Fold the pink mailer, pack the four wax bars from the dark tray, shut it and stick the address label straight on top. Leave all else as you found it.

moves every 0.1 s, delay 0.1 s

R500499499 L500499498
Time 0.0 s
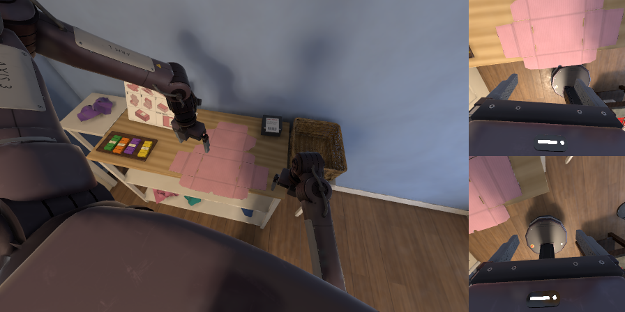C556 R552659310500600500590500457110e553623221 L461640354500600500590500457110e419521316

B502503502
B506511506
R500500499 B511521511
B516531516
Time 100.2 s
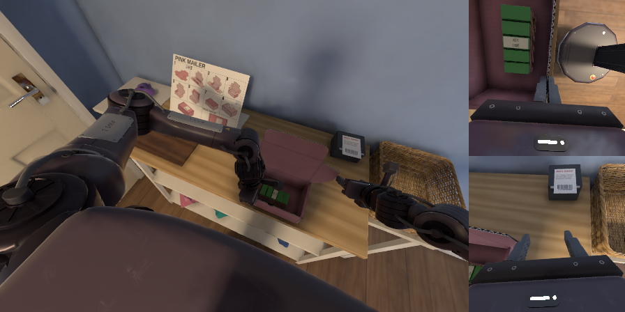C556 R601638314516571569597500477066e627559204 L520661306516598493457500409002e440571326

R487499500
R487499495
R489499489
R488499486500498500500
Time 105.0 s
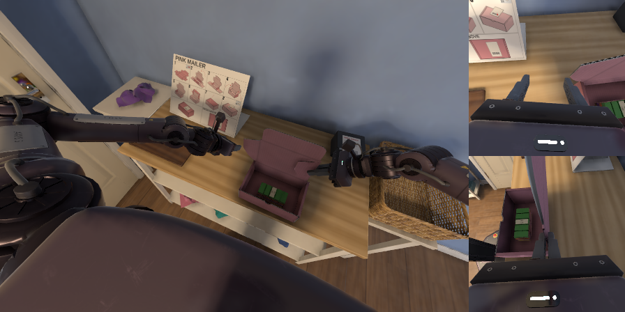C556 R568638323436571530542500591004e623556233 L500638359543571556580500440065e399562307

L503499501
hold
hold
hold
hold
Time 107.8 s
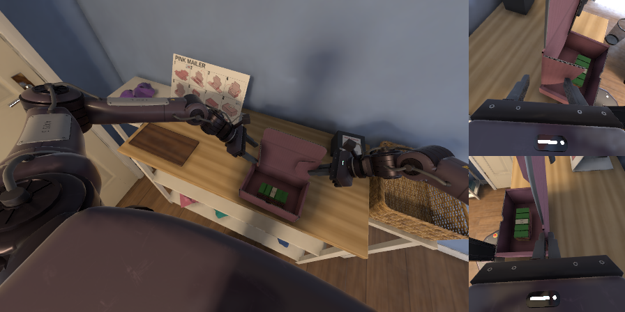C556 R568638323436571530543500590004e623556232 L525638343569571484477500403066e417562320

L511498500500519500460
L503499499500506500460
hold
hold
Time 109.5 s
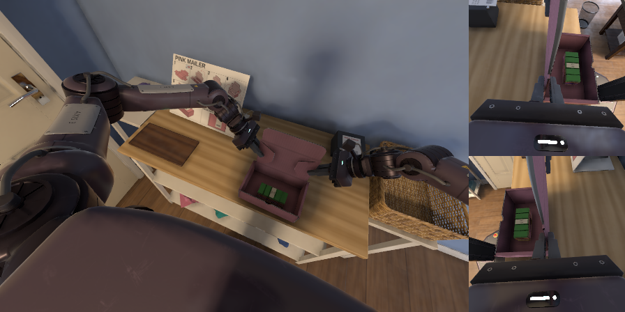C556 R568638323436571530543500590004e623556232 L529638343563571468455500411024e425561324

L500499499500500500535
L500499499
hold
hold
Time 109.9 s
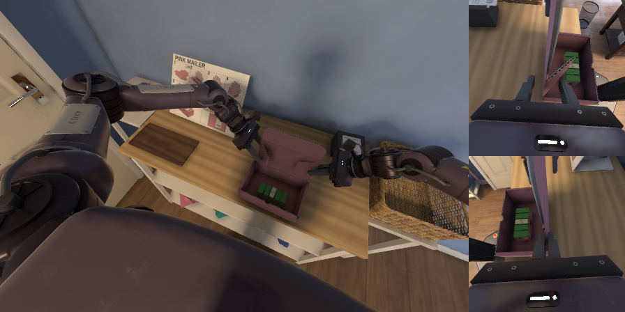C556 R568638323436571530543500590004e623556232 L529638343563571468455500411048e425561324

hold
hold
L491498501
L477495506
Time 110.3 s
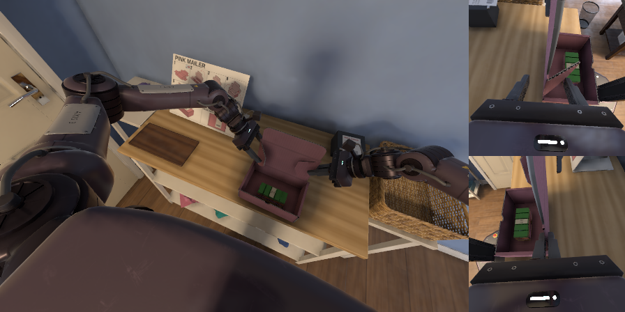C556 R568638323436571530543500591004e623556232 L528638343563571468455500411066e424561324

L463489511501499499490
L453484514e475485491
L458473511500500500500
L473457506
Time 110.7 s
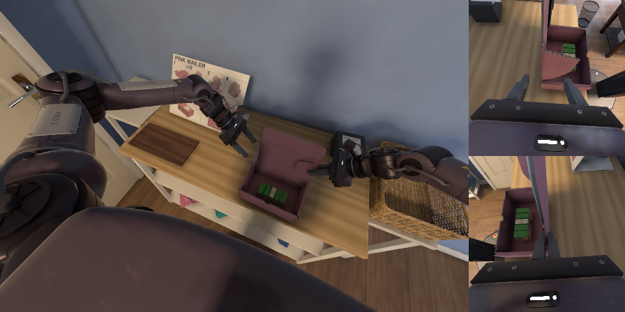C556 R568639323436571530543500590004e623556232 L512633348564571469456501410061e413555319

L487449501502501499500
L497448498506501497500
L504456497515500493500
L510468498525500488500
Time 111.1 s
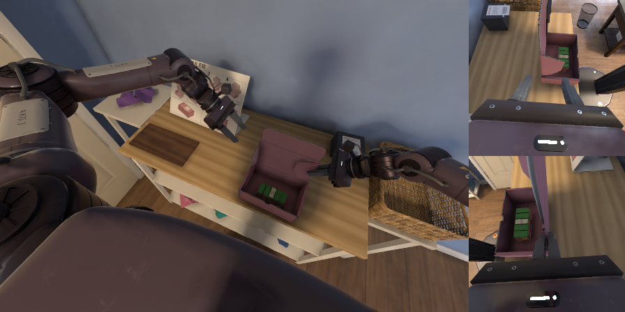C556 R568639323436571530542500591004e623557232 L507612349566570474455509411056e404550313

L515476498531500484500
L516478498533500483500
L516478498534500483500
L517478498535500482500
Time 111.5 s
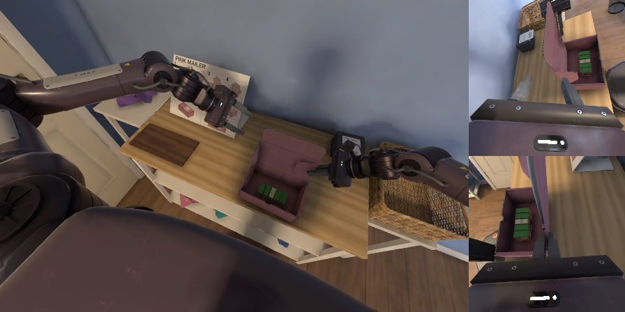C556 R568639323436571530542500591004e623557233 L513602349581558505463558427056e393551302

L518479498534500482500
L518480497533500483500
L526485495527499486500
L539491491517499491500e522512527
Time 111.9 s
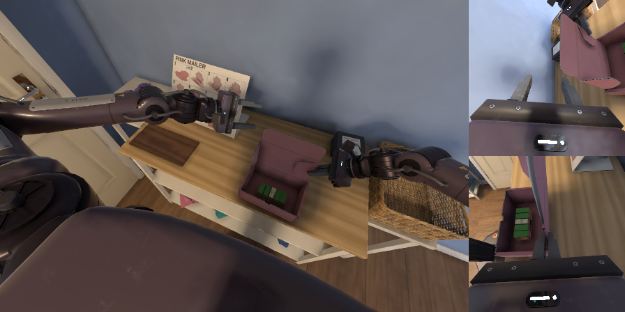C556 R568639324436571530543500591004e623557233 L521593348593527526482592466056e391554300

L550497487509500495500e532510537
L555499485e541512539
L548501486
L534501489
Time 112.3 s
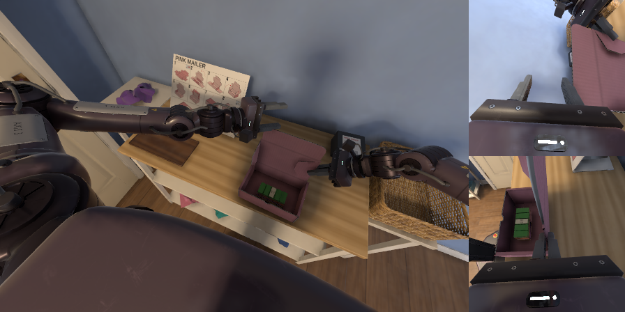C556 R568638323436571530542500591004e623556233 L543591343594518529489597477056e406558314

L518500493
L506499496
hold
L500500499
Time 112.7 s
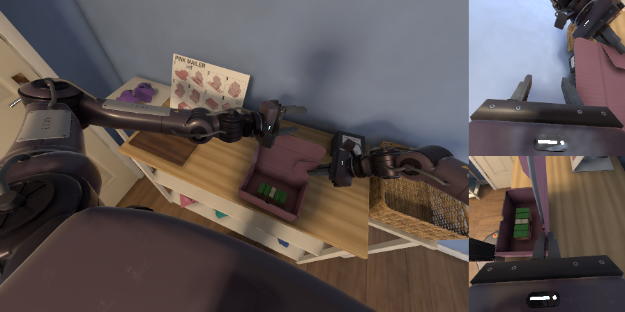C556 R568638323436571530542500591004e623556232 L550591341594518529489597477056e411559317

L500500499
L500502499
L499507498500501500500
L497509494
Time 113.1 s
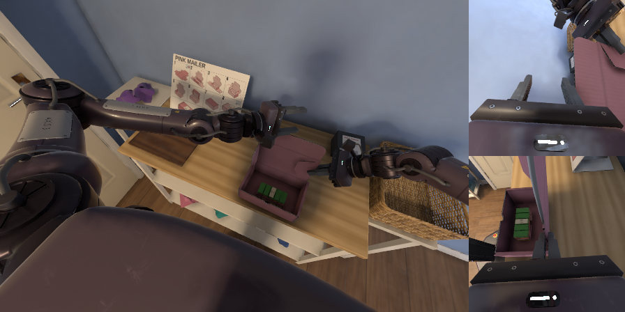C556 R568638323436571530542500591004e623556232 L550593341594518528489597477056e411560317

L494507488
L491508483
L489509480
R501499500500500500500 L489512478
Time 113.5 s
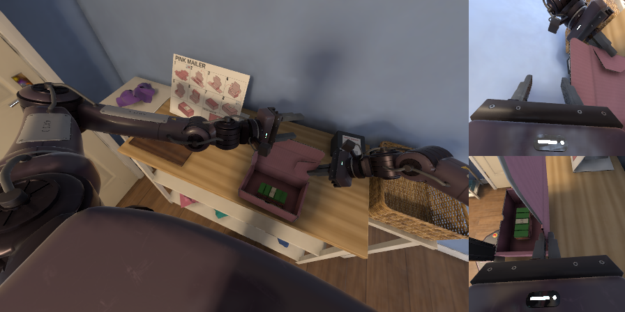C556 R567638323436571530542500591004e623556233 L547594335594517529489597478055e408561315

L489516478
L490520480491500505500
L493524484477501512500e498487501
L497524492468501516500
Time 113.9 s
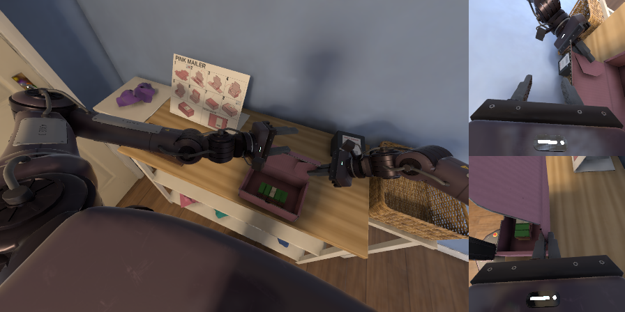C556 R568638323436571530541499591005e623556233 L543602327593529524481591463056e406560314

L501524503466500518500
L504526509465500519497
L505526511465500519500
R500499499499500500540 L504524508466500518500
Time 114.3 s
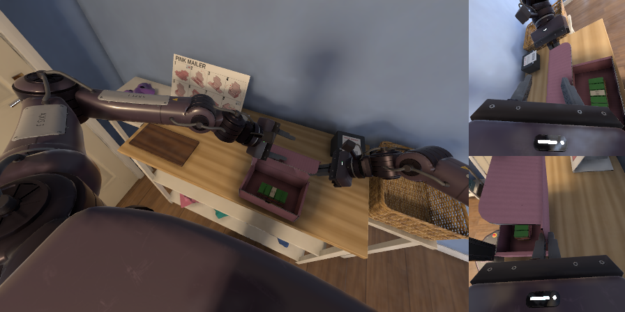C556 R568638324436571530542500591004e623556233 L544613330580560500461552424056e415556320

R499499499500500500540 L502522504467500518500e540496519
R499499498500500500540 L499517499476500514488e531497513
R499499498500500500540 L496510493489500506500e512500505
R507495494500500500540 L495506491
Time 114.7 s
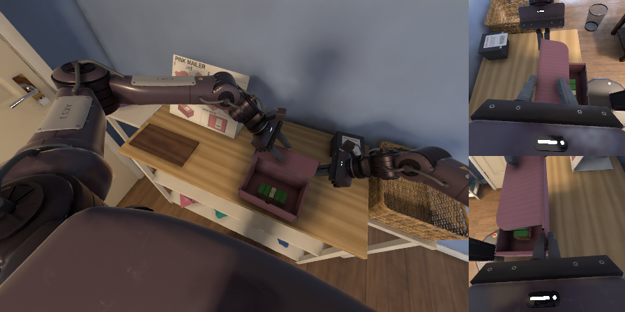C556 R567639323436571530542500591004e623556232 L544620330568569476455514412041e425555325

R524488489500500499540e505491489 L495506491501500500500
R537488498498501495540e501485498 L496505494502500500500
R541497519494503489540e491484526 L497504494503500500500
R529509537491503484540 L498502496504500499500
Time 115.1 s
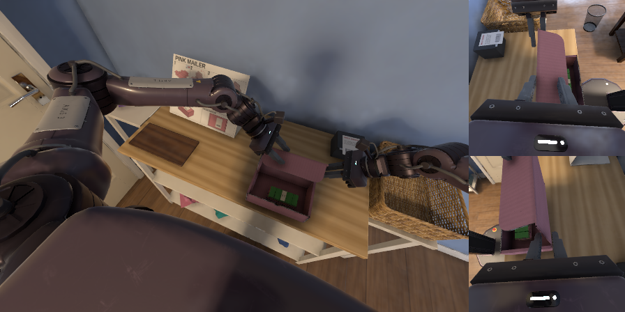C556 R581636325442577527543500590034e623551234 L543620328568570478455516412041e423555325

R514518547491503481540 L497503496504500498500
R491524544492502482540 L496503496505500497500
R466528534494502486540 L496502495505501497500
R451532526496501490533 L496502493505501498500
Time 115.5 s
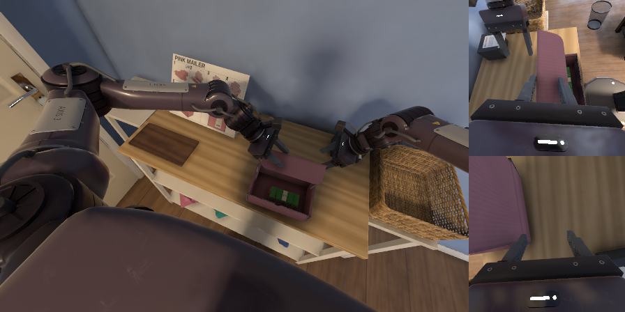C556 R578646342463591518546500589091e607551258 L542621325570569481455522413041e421555322

R449536522497500493500 L497502492506500497500
R456535519499500496500 L498503492506500497500
R468529513 L498504493507500497500
R480519504 L498504493508500496500
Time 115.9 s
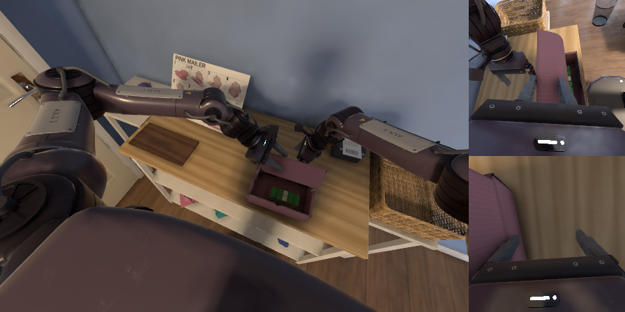C556 R560661351469594515546500589110e590561271 L541622323573567487457531415041e418557321

R489508494 L498504491507501496500
R494500491 L498504490508501496500
R497499493500500500500 L497506491511500495500
L495508490514500493500
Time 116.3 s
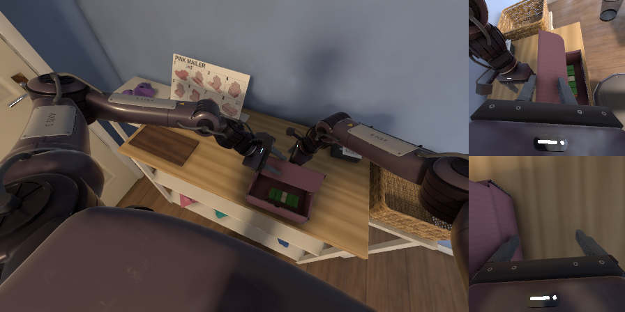C556 R557663349470594516546500589109e589562271 L539624319577563495459544420041e413559318

L494510489517500491500
L494512488517500492500
L494514488513499494500
L495517489508499496500e498508497
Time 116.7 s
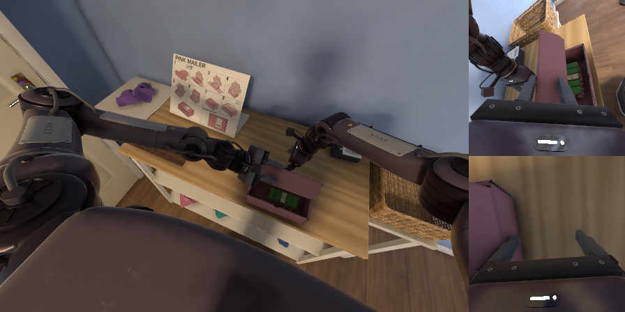C556 R557663349470594516546500589109e590562271 L537629314584554507465564432041e408564314

L496519491504500498500e502508499
L496520494
L497521495502499500500
R499501497 L497519496
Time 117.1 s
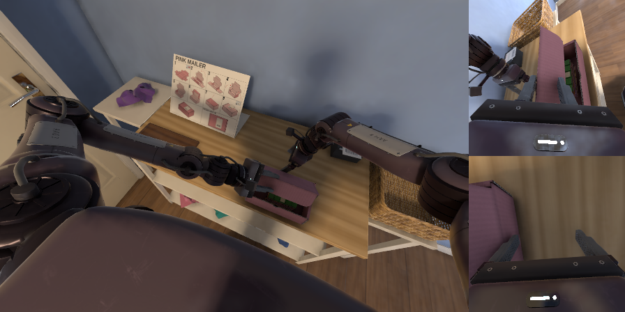C556 R557663350470594516546500589109e589562271 L534637310585553508465566433041e408568313

L498517497
L499517498
L499515499502499500497
L499514500
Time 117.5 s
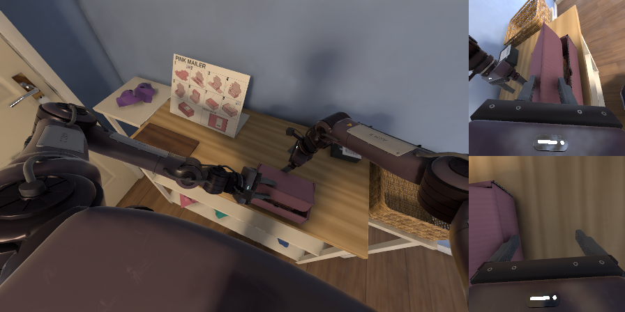C556 R557663350470594516546500589109e589562271 L534644308585552509466567434042e409571312

L499513499
L499510499
hold
hold
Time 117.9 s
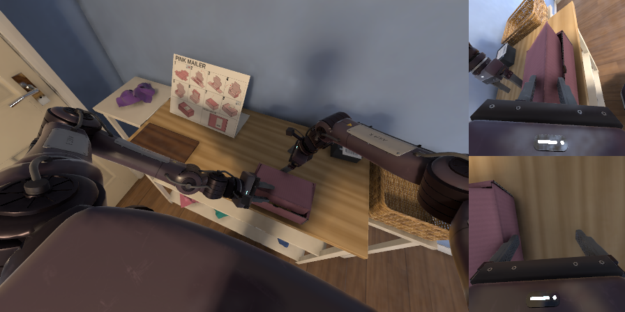C556 R557663349470594516546500589109e589562271 L533648306585552509466567434040e409573312

hold
hold
hold
L498500497491500505514
L495500492482500509520
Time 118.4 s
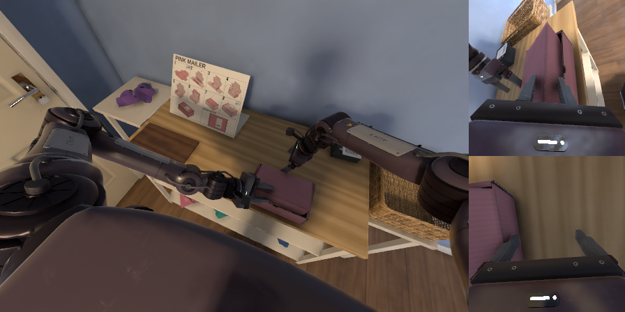C556 R557663349470594515546500589109e589562271 L532648306583555506464562430040e409572312

L495502490482499510500e505489508
L495506490487500508500
L497510492493500504500
L498514494
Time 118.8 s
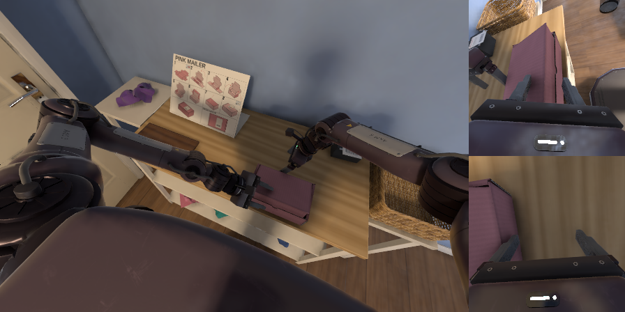C556 R557663349470594516546500589110e589562271 L530650302577564494459543419060e411569314

L498516494
L499515496
L500513498
L501509499
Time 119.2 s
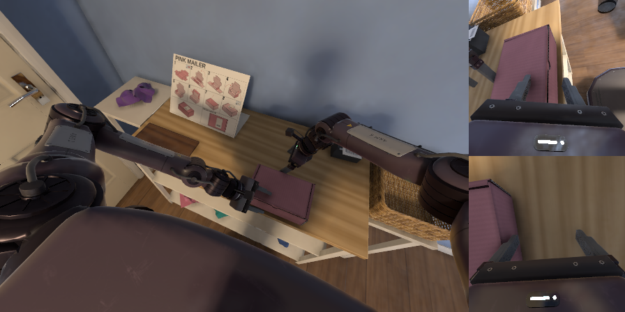C556 R557663349470594516546500589110e590562271 L530657301577564494459542419060e412573314

hold
L500501498
hold
hold
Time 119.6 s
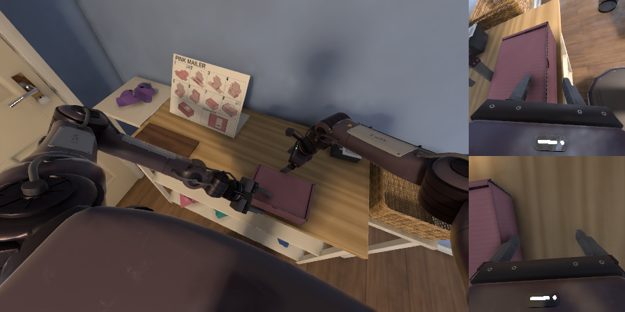C556 R557663349470594516546500589110e589562271 L530658301577563494459543419060e412573314

R503484497e504487501 L495488498500500501500
R507469496e512479496 L490475499500500503460
R513459490e521476490 L491470510498498509460
R518459480e528475484 L495473523497496516460
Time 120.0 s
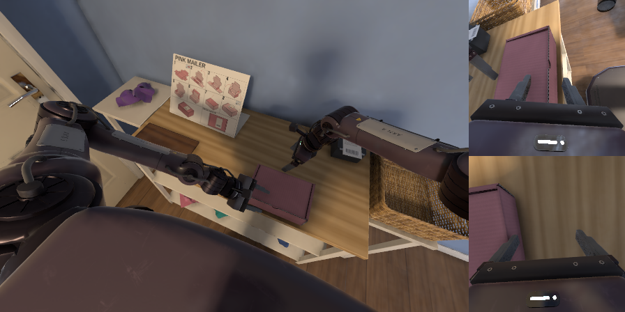C556 R560652347470594516546500589110e596554268 L527649303573568494457539418060e409567313

R527466470 L500480538496495525500
R532475461500500500460 L504487548495493531500e555475535
R535481461502499500460 L506489553495492533460e570474534
R537484466506498498460 L505489550496493531462e574475526
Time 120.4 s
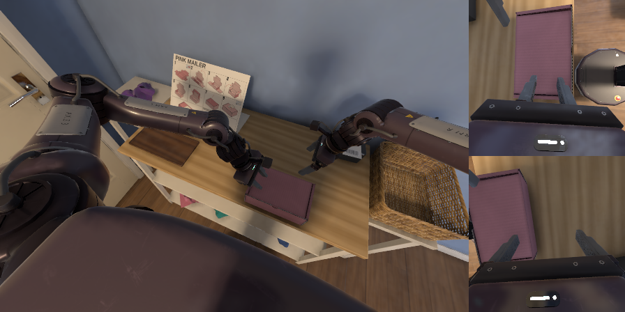C556 R572640333470594518546498589110e612546253 L527644322540591494454515412024e428558325

R539490479515497495500 L503490536497494524500e561479515
R540495494525495493460 L501492522498496516500e544489507
R541498503531494492460 L500495510499498508500e526495504
R543501507533494491460
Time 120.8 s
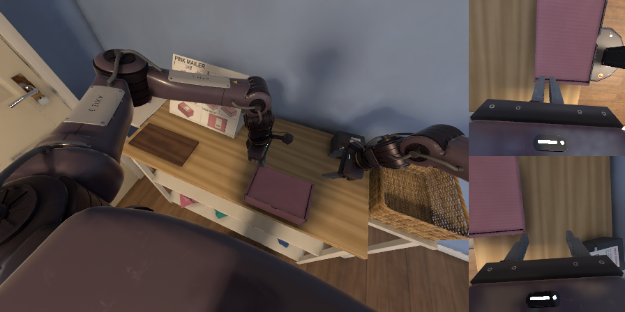C556 R590637329477586546538464585070e624546230 L528640334516598492458500409000e445551329

R544501509534494491460e510518458
R544502509534494491460
R545502509534494490463
R545503509534494490500
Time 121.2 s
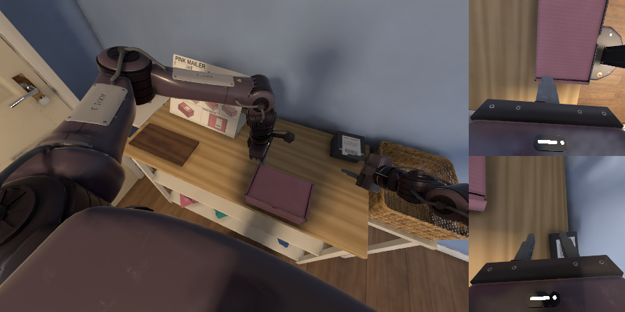C556 R610638333481556581523422559033e627555214 L528641334516598493458500409000e446551330

R543504510532494491500
R539507510529494492500
R528517515521496494500
R518528519512498496500
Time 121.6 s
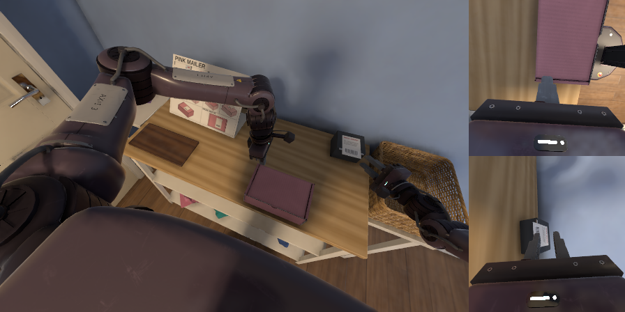C556 R627643338479522595508403524024e622572221 L528641334516598493458500409000e446551330

R509528518506499498500
R504522512
R500511506
R498506501
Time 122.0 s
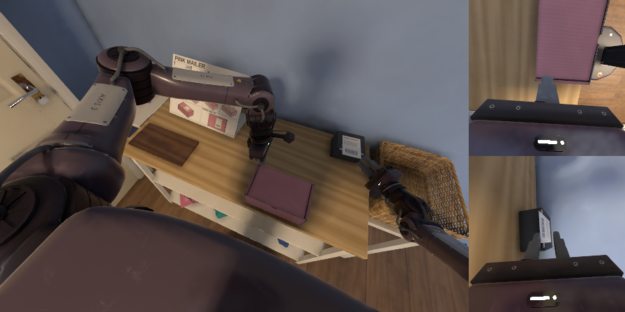C556 R631651344478518596505402520024e615585230 L528640334516598493458500409000e447551330

hold
hold
hold
hold
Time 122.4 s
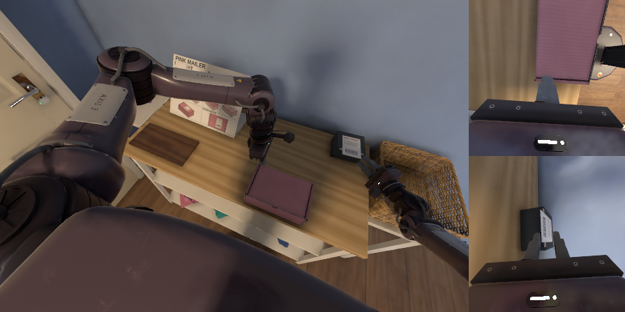C556 R632651344479520596505402522024e615585231 L528641334516598493458500409000e447551330

R495499500500502503500
R494497501497505503500
R494497505497506502500
R495501507497505501500
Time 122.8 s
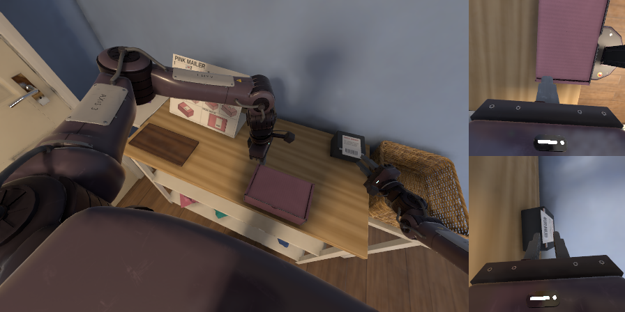C556 R630651345484524596509404526024e617580229 L528641334516598492458500409000e446551330

R495502504
R497499501499501500500
hold
hold
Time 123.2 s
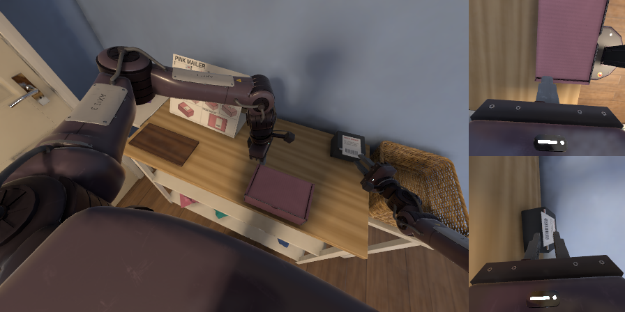C556 R629652347487526596510404528024e617580229 L528640334516598493458500409000e446551330

hold
hold
hold
R498498499
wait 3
R498501507
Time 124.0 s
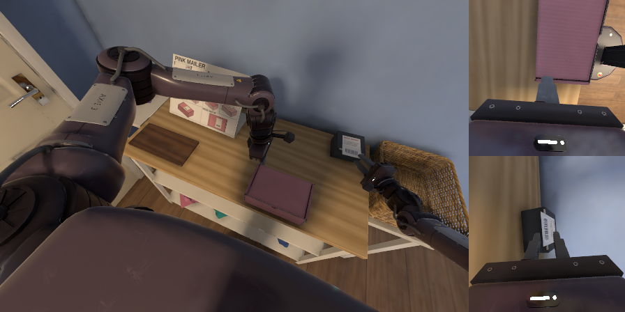C556 R629652347487526596510404528024e617580229 L528641334516598493458500409000e446551330

R497503514
R495503515
R496501512
R497500506
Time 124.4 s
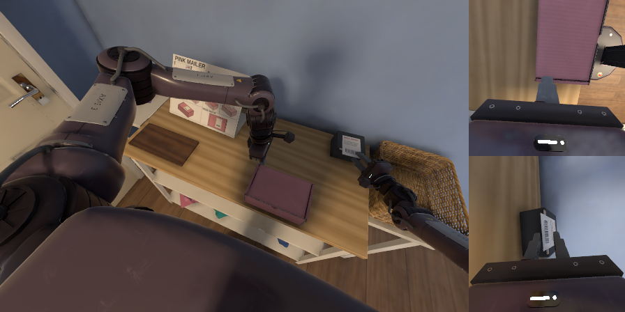C556 R628654352487526596510404528024e613583234 L528641334516598493458500409000e446551329

hold
hold
R499498498500500500476
hold
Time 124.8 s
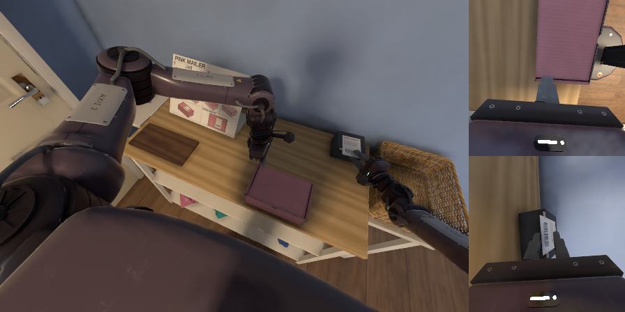C556 R628654353487526596510404528024e613583235 L528640334516598493458500409000e446551330

hold
hold
hold
hold
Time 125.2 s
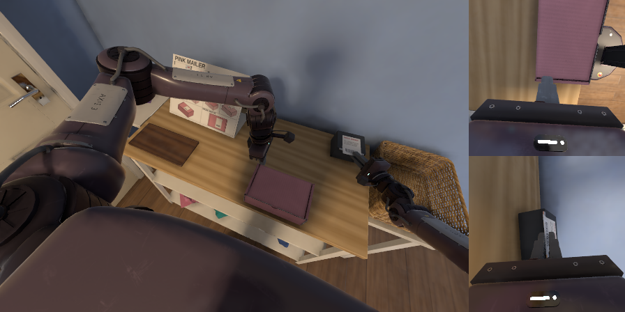C556 R628653353487526596510404527000e613583235 L528641334516598493458500409000e446551330

hold
hold
R497485495
R495469490
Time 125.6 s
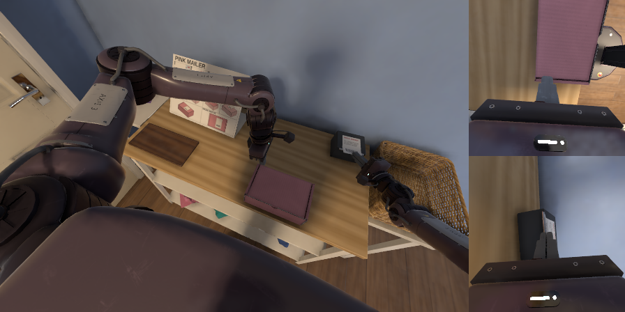C556 R628651353487526596510404527000e615581233 L528641334516598492458500409000e446551329

R489458482500500500500
R481456477
R468470472501501499500
R456486469502501499500
